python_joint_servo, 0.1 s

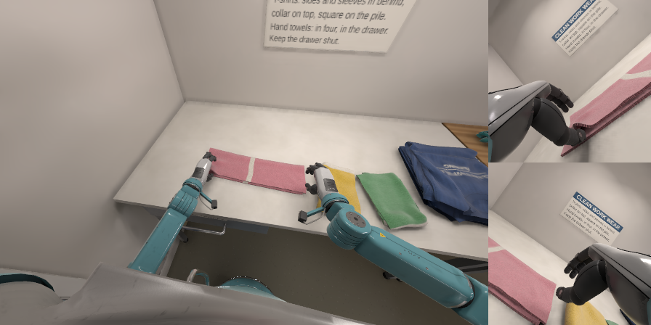R joints 29 46 -62 122 -29 -60 88, 489 -154 922, 58 15 -80, 82 -2 58, 31, tips 15 24 124, 21 70 125, 4 70 125. L joints -3 9 -9 104 -27 -19 36, 522 218 862, 67 0 -74, -74 0 -67, 50, tips 15 -14 124, 21 -79 125, 4 -79 125. Torso joints 344. Base. Head 10 50. Camera 131 13 1396, 63 11 -77, 18 -98 0
right.servo_j([0.500, 0.800, -1.087, 2.129, -0.513, -1.041, 1.536])
right.gripper.move(0.031)
right.move_thumb(0.015, 0.024, 0.124)
right.move_index(0.021, 0.070, 0.125)
right.move_middle(0.004, 0.070, 0.125)
left.servo_j([-0.050, 0.161, -0.159, 1.822, -0.477, -0.329, 0.621])
left.gripper.move(0.050)
left.move_thumb(0.015, -0.014, 0.124)
left.move_index(0.021, -0.079, 0.125)
left.move_middle(0.004, -0.079, 0.125)
torso.move(0.344)
base.move(0.000, 0.000, 0.000)
head.move(0.176, 0.873)

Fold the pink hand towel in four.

right.gripper.move(0.030)
right.move_index(0.021, 0.069, 0.125)
left.servo_j([-0.046, 0.159, -0.160, 1.818, -0.477, -0.330, 0.622])
left.move_index(0.021, -0.080, 0.125)
left.move_middle(0.004, -0.080, 0.125)
